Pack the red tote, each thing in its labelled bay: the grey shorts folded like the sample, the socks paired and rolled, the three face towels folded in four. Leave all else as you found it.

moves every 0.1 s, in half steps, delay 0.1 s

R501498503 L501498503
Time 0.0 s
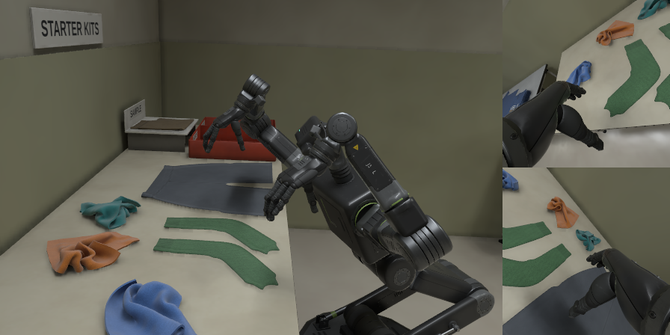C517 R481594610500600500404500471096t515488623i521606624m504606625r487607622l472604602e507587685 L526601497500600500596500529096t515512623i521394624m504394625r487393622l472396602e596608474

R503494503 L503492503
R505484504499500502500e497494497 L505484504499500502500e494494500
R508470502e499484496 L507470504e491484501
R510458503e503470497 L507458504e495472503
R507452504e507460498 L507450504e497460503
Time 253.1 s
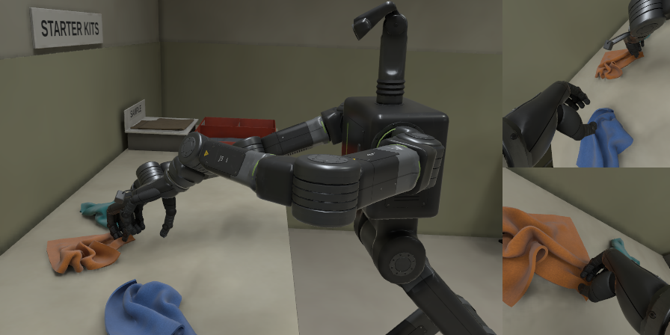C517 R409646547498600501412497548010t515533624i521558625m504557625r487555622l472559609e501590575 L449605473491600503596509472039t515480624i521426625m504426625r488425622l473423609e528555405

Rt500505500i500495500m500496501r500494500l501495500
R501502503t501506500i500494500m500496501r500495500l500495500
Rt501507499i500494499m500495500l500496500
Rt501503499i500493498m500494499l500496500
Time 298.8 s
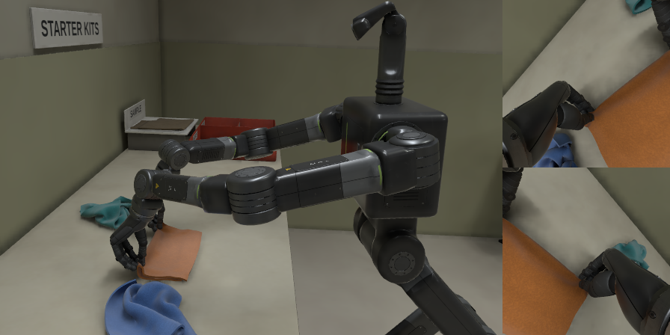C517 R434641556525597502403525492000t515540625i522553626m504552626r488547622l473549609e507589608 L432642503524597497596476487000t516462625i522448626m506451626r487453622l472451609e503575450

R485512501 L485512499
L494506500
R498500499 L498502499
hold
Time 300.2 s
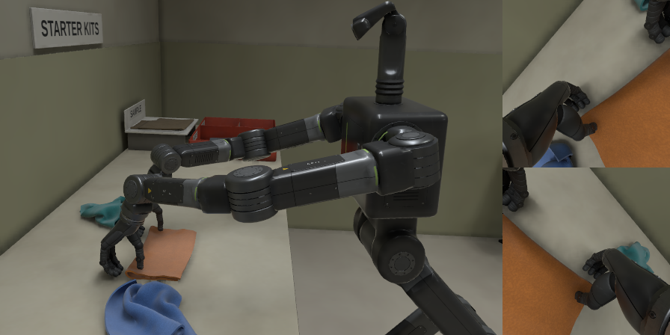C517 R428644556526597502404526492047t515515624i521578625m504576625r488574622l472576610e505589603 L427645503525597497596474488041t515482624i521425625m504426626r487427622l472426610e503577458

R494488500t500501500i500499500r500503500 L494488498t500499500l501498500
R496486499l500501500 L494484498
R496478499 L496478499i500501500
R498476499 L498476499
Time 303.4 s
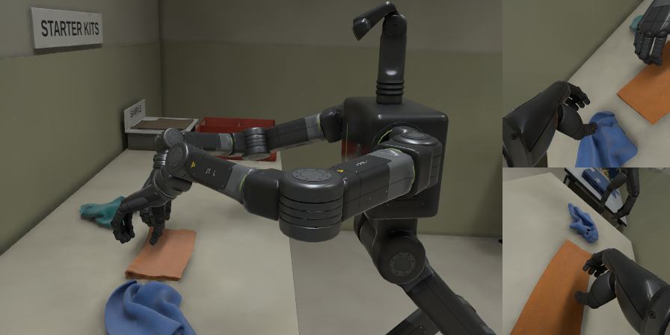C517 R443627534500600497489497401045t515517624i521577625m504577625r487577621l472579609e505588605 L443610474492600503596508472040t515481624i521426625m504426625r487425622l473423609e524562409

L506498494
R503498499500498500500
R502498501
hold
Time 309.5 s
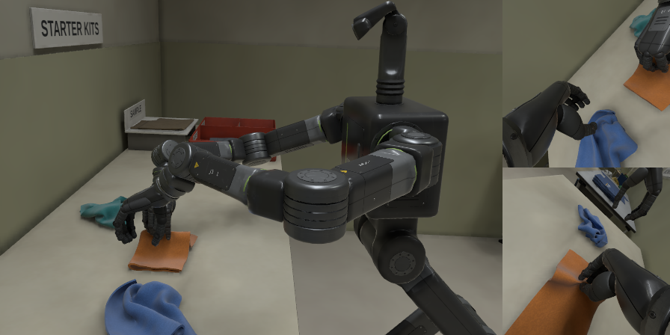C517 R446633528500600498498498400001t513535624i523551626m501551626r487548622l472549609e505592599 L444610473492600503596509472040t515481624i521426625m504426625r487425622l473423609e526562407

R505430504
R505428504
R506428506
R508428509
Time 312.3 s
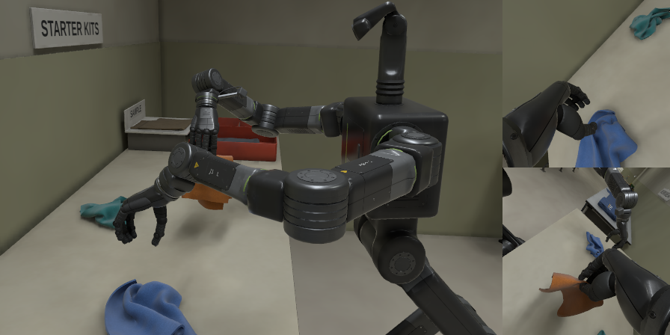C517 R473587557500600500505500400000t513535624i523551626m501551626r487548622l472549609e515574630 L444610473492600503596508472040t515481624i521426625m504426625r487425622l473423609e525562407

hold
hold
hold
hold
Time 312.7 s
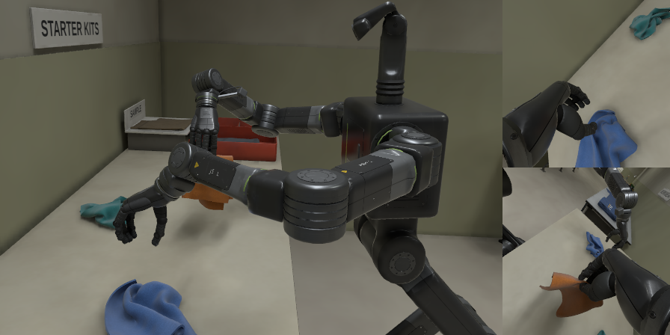C517 R473587557500600500505500400000t513535624i523551626m501551626r487548622l472549609e515574630 L444610473492600503596508472040t515481624i521426625m504426625r487425622l473423609e525562407

hold
hold
hold
hold
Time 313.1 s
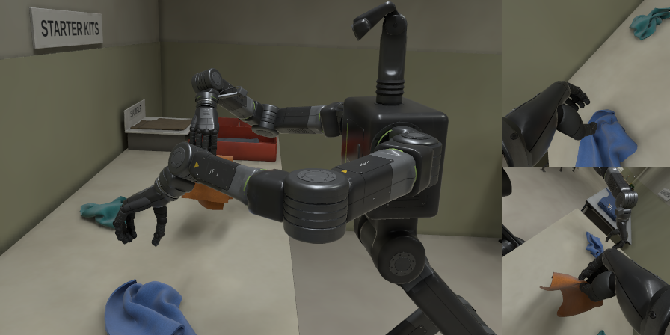C517 R473587557500600500505500400000t513535624i523551626m501551626r487548622l472549609e515574630 L444610473492600503596508472040t515481624i521426625m504426625r487425622l473423609e525562407

hold
hold
hold
B500497500
B499493500
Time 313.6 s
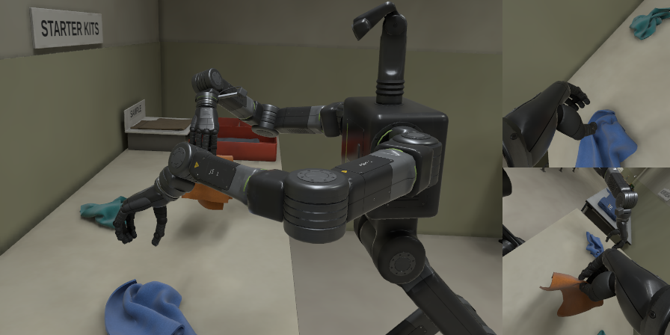C517 R473587557500600500505500400000t513535624i523551626m501551626r487548622l472549609e515574630 L444610473492600503596508472040t515481624i521426625m504426625r487425622l473423609e525562407

R503498503 B498489500
B498485499
B497480499
B497476499
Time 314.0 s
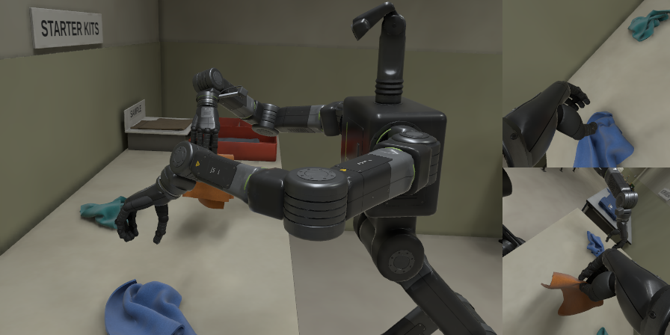C517 R474587561500600500504500400000t513535624i523551626m501551626r487548622l472549609e516574634 L444610477492600503596509472040t515481624i521426625m504426625r487425622l473423609e526562411

B496472500
B496469499
B495465499
B495461499
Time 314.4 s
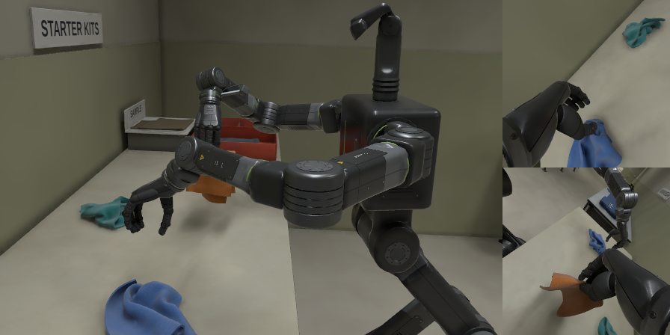C517 R475587572500600500504500400000t513535624i523551626m501551626r487548622l472549609e517574645 L445610489492600503596509472040t515481624i521426625m504426625r487425622l473423609e527562423

B494457499
B493454498
B493450498
B493448498
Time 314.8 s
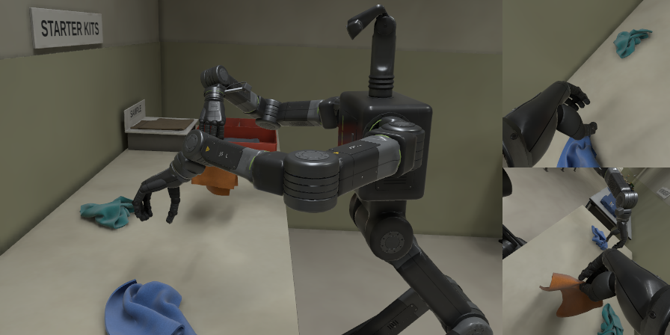C517 R476587589500600500504500400000t513535624i523551626m501551626r487548622l472549609e519574663 L447610506492600503596508472040t515481624i521426625m504426625r487425622l473423609e528562440

B493445499
B492442498
B491439498
B491436498
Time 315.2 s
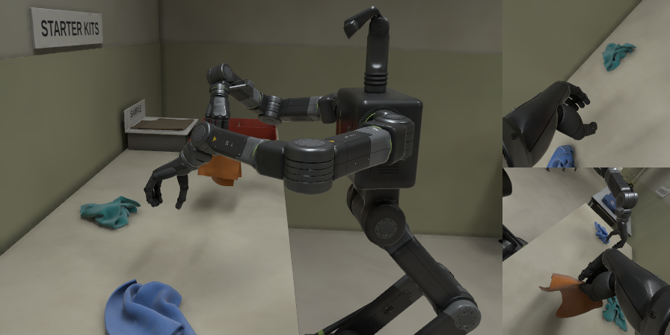C517 R479587612500600500503500400000t513535624i523551626m501551626r487548622l472549609e522574685 L449610529492600503595509471040t515481624i521426625m504426625r487425622l473423609e529562463

L503496503 B491434498
B491432498
B490430498
B490429498
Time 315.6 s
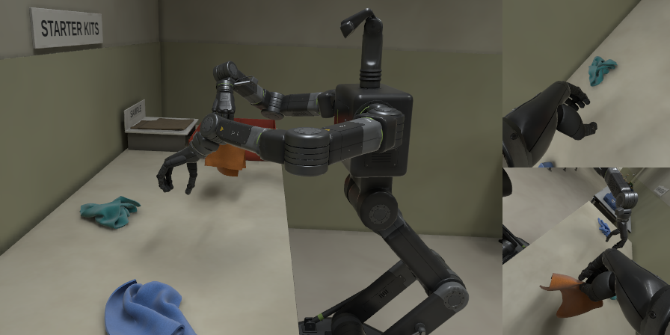C517 R482587640500600500503500400000t513535624i523551626m501551626r487548622l472549609e526574713 L451610557492600503595509471040t515481624i521426625m504426625r487425622l473423609e532562490

B490427498
B490427498
B489425498
B489424498
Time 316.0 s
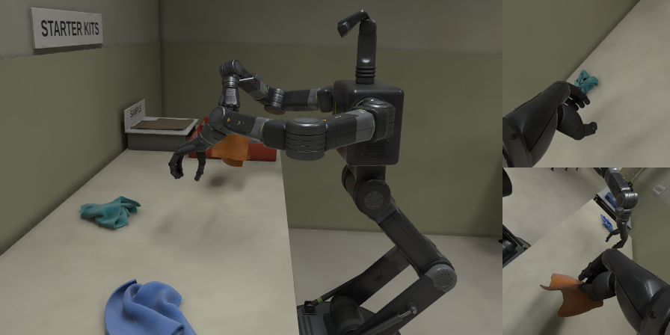C517 R486587671500600500502500400000t513535624i523551626m501551626r487548622l472549609e530574743 L454610588492600503595509470040t515481624i521426625m504426625r487425622l473423609e534562520

B489424498
B490423497
B489423497
B489424498
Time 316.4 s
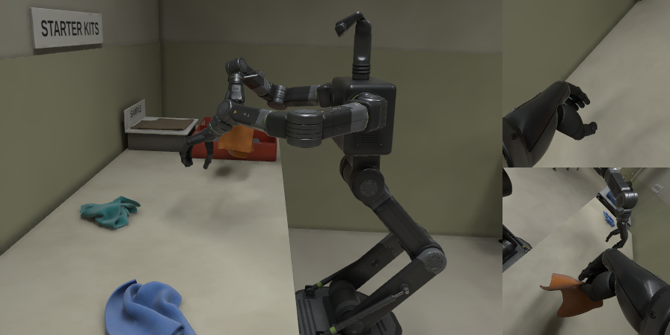C517 R490587703500600500502500400000t513535624i523551626m501551626r487548622l472549609e534574775 L458610620492600503595509470040t515481624i521426625m504426625r487425622l473423609e537562552

B489424498
B490425498
B490425498
B490427498
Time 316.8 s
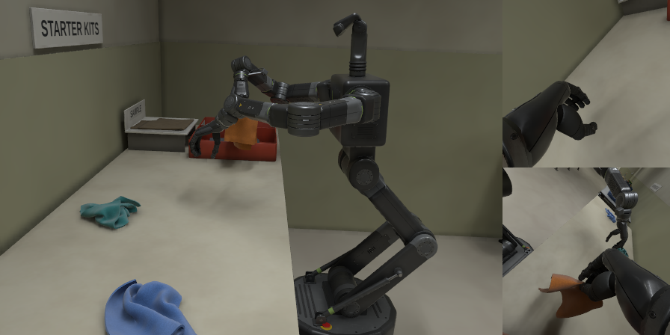C517 R494587735500600500501500400000t513535624i523551626m501551626r487548622l472549609e539574806 L461610652492600503595509469040t515481624i521426625m504426625r487425622l473423609e541562584

B490428497
B490430498
B490431498
B491433498
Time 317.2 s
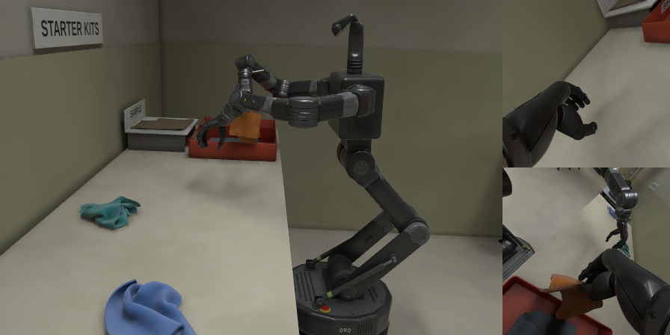C517 R498587765500600500500500400000t513535624i523551626m501551626r487548622l472549609e543574836 L465610683492600503594508468040t515481624i521426625m504426625r487425622l473423609e544562613

B491435498
B491438498
B492441498
B492443498
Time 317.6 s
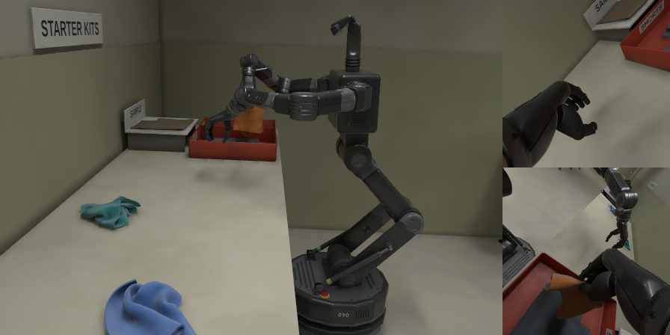C517 R502587793500600500500500400000t513535624i523551626m501551626r487548622l472549609e548574863 L468610711492600503594508468040t515481624i521426625m504426625r487425622l473423609e547562641

B493447499
B493450499
B494453499
B494456498
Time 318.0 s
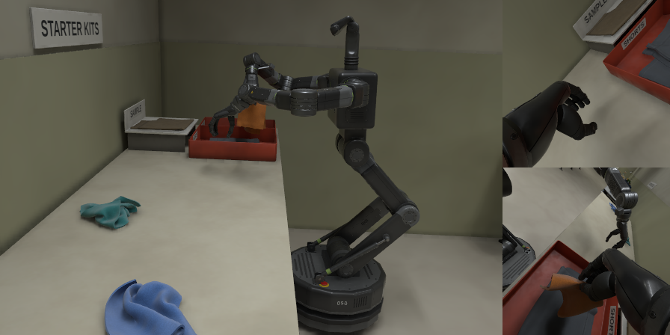C517 R505587815500600500499500400000t513535624i523551626m501551626r487548622l472549609e551574886 L471610733492600503594508467040t515481624i521426625m504426625r487425622l473423609e549562663

B494460499
B495464499
B495467499
B496471499
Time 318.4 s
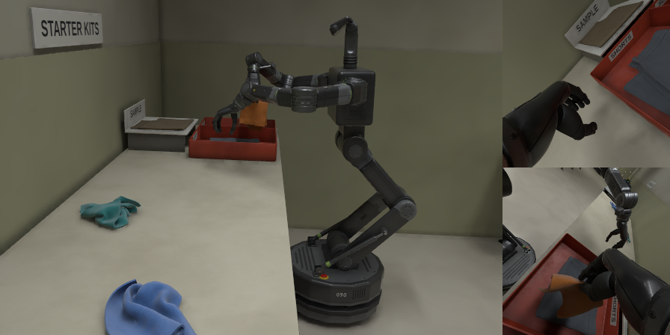C517 R508587833500600500499500400000t513535624i523551626m501551626r487548622l472549609e554574903 L474610751492600503594508467040t515481624i521426625m504426625r487425622l473423609e552562680

B497475499
B497479499
B498483499
B498488500
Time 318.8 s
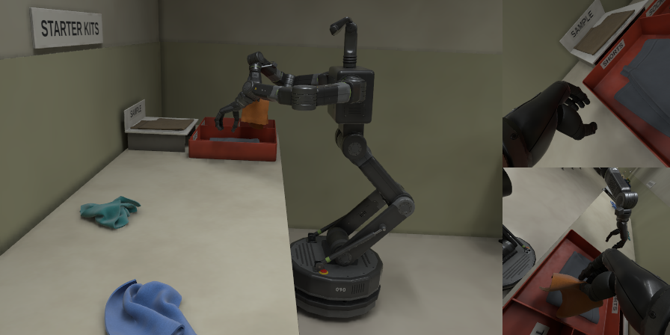C517 R509587844500600500499500400000t513535624i523551626m501551626r487548622l472549609e556574914 L475610762492600503594508467040t515481624i521426625m504426625r487425622l473423609e553562691

B499492500
hold
hold
hold
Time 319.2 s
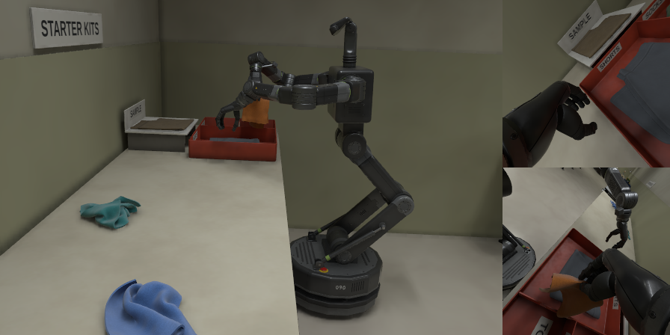C517 R510587847500600500499500400000t513535624i523551626m501551626r487548622l472549609e557574918 L476610766492600503594508467040t515481624i521426625m504426625r487425622l473423609e553562695

hold
hold
hold
hold
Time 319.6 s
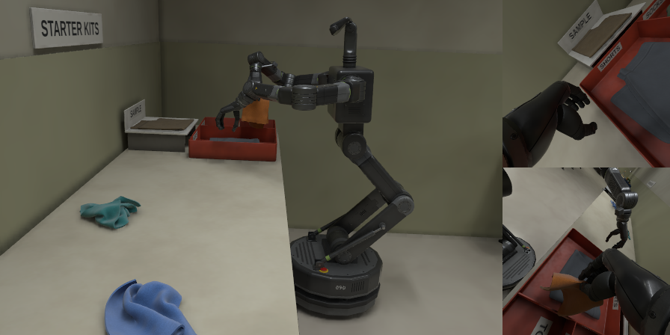C517 R510587847500600500499500400000t513535624i523551626m501551626r487548622l472549609e557574918 L476610765492600503594508467040t515481624i521426625m504426625r487425622l473423609e553562695

hold
hold
hold
hold
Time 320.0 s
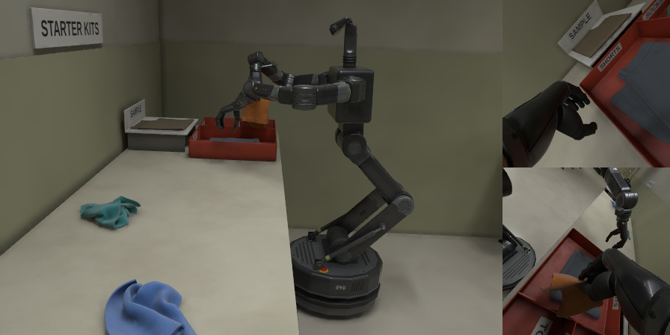C517 R510587847500600500499500400000t513535624i523551626m501551626r487548622l472549609e557574918 L476610765492600503594508467040t515481624i521426625m504426625r487425622l473423609e553562695

hold
hold
hold
hold
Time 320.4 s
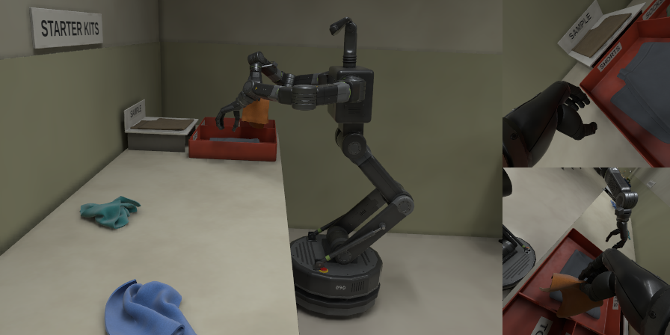C517 R510587847500600500499500400000t513535624i523551626m501551626r487548622l472549609e557574918 L476610765492600503594508467040t515481624i521426625m504426625r487425622l473423609e553562695

hold
hold
hold
hold
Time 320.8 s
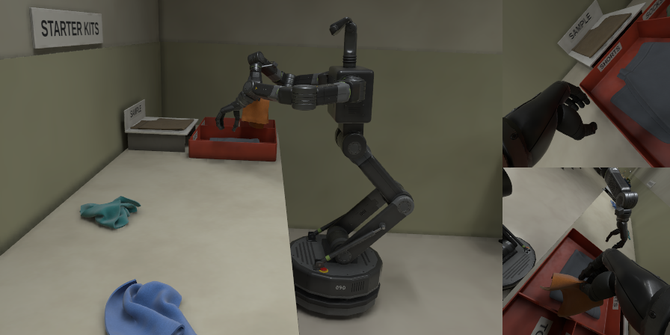C517 R510587847500600500499500400000t513535624i523551626m501551626r487548622l472549609e557574918 L476610765492600503594508467040t515481624i521426625m504426625r487425622l473423609e553562695

hold
R503502499
R503508497
R503516497
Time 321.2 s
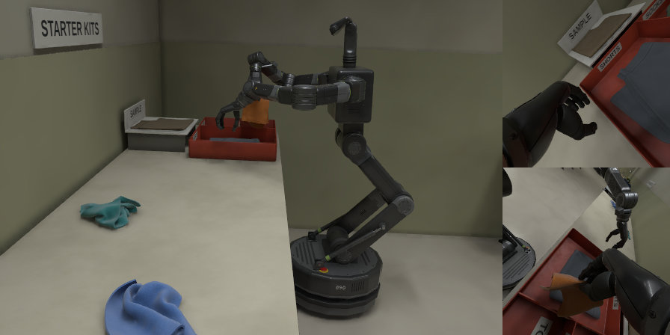C517 R510587847500600500499500400000t513535624i523551626m501551626r487548622l472549609e557574918 L476610765492600503594508467040t515481624i521426625m504426625r487425622l473423609e553562695

R505522497
R505528497
R506532496
R505538497
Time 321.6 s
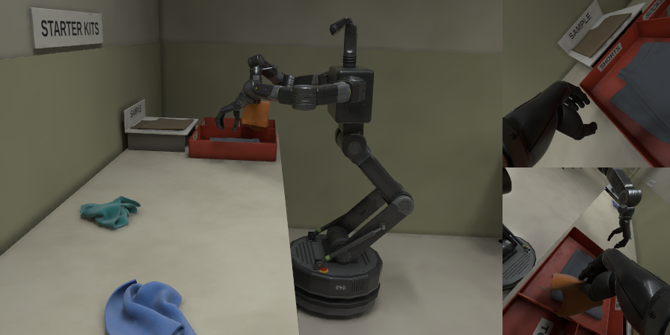C517 R510591846500600500499500400000t513535624i523551626m501551626r487548622l472549609e558576918 L476610765492600503594508467040t515481624i521426625m504426625r487425622l473423609e553562695

R504542501499502502500
R504540514
R503534528
R503528541
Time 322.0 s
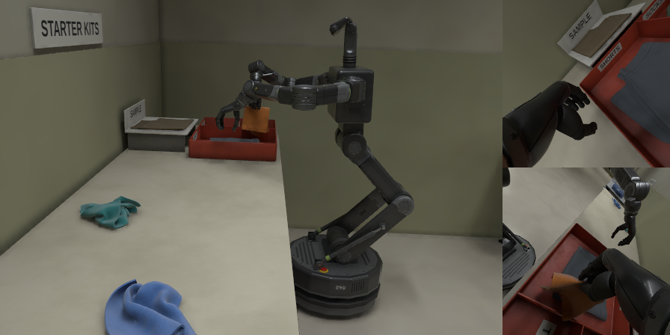C517 R511599847500600500498500400000t513535624i523551626m501551626r487548622l472549609e560580919 L476610765492600503594508467040t515481624i521426625m504426625r487425622l473423609e553562695

R504524546
R503522547
R503518547
R503518547
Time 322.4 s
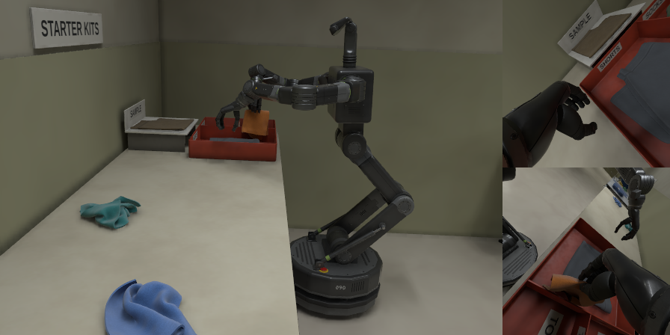C517 R511604855500600500498500400000t513535624i523551626m501551626r487548622l472549609e566581924 L476610765492600503594509467040t515481624i521426625m504426625r487425622l473423609e553562695

R503518547
R504522546
R502522545
R503524543
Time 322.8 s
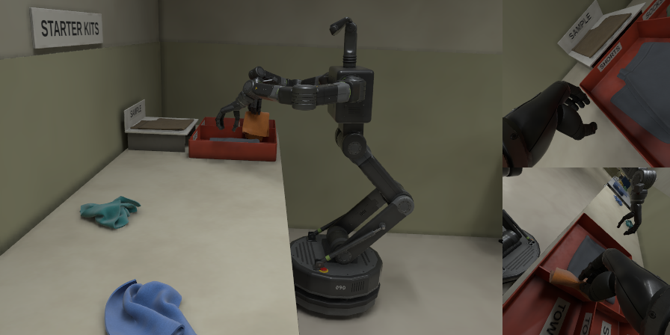C517 R511608864500600500498500400000t513535624i523551626m501551626r487548622l472549609e571582927 L476610765492600503594508467040t515481624i521426625m504426625r487425622l473423609e553562695

R503524543
R503526543
R503528543e521496513
R503528541
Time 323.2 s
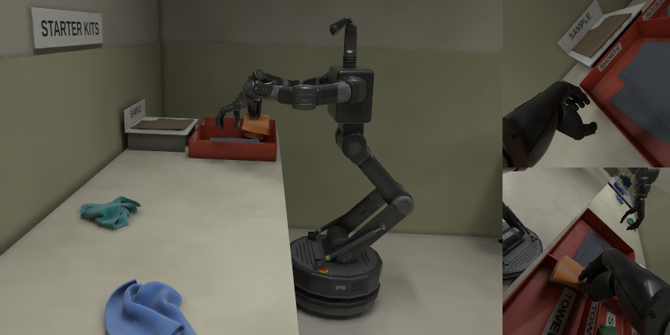C517 R511614872500600500498500400000t513535624i523551626m501551626r487548622l472549609e575583930 L476610765492600503594508467040t515481624i521426625m504426625r487425622l473423609e553562695

R504526539
R503524535
R503522530
R502520526
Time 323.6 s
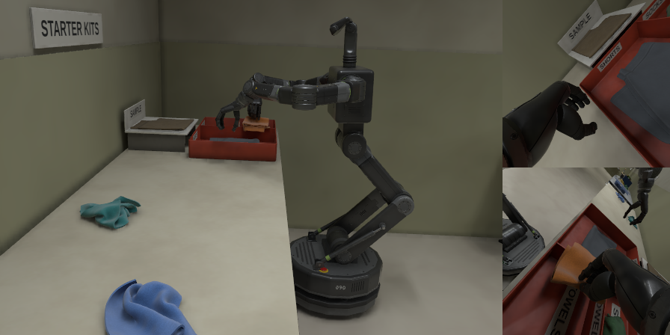C517 R512619880500600500498500400000t513535624i523551626m501551626r487548622l472549609e579582932 L476610766492600503594508467040t515481624i521426625m504426625r487425622l473423609e553562695

R501514521
R503510516
R503508511
hold
